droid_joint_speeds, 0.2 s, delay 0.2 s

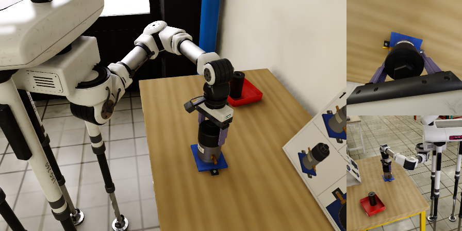R joints -74 104 76 127 70 93 -103, 602 52 949, 0 -1 -100, -75 66 0, 82. Torso joints 570. Base. Camera 608 -594 1535, -15 76 -63, 98 20 0

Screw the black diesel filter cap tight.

[0.03, -0.11, -0.06, 0.03, 0.08, 0.11, 2.16, 0.38, -0.002, 0.000, 0.000, 0.00]
